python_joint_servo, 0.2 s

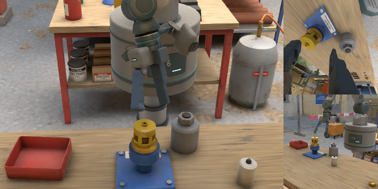R joints 25 29 125 62 19 -113, 518 -144 182, 37 15 -92, -49 87 -6, 78. Torso joints 267. Camera 1311 -430 721, -82 24 -53, 28 96 0
arm.servo_j([0.432, 0.504, 2.179, 1.088, 0.339, -1.980])
arm.gripper.move(0.078)
torso.move(0.267)

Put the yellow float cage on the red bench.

arm.servo_j([0.480, 0.511, 2.185, 1.334, 0.356, -2.127])
